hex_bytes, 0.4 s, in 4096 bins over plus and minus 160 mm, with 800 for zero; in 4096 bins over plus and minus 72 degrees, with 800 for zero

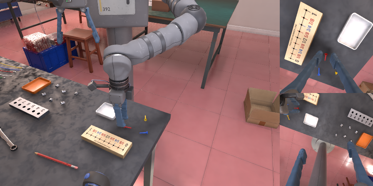R -232 275 697, 0 100 0, -100 0 -6, 124. L -67 519 515, 0 100 0, 20 0 98, 24. Camera 562, 0 61 80, 100 0 0

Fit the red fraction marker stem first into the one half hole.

8008018008008008000008048027FE7FD7F6801CE6
